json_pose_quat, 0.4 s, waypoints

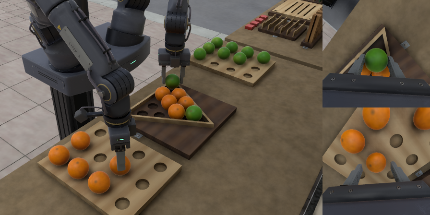R 492 -354 77, 0 0 -100, -77 63 0, 70. L 366 69 73, 0 0 -100, 76 65 0, 56. Base. Camera 952 -806 701, -48 66 -58, 79 61 3
{"right": {"position": [0.492, -0.354, 0.077], "rotation": [0.000, 0.428, -0.904, 0.001], "gripper": 0.070}, "left": {"position": [0.366, 0.069, 0.073], "rotation": [0.001, -0.417, -0.909, -0.001], "gripper": 0.056}, "base": [0.000, 0.000, 0.000]}

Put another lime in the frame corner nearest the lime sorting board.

{"right": {"position": [0.492, -0.353, 0.049]}, "left": {"position": [0.369, 0.068, 0.051], "rotation": [0.000, -0.417, -0.909, -0.001], "gripper": 0.053}}
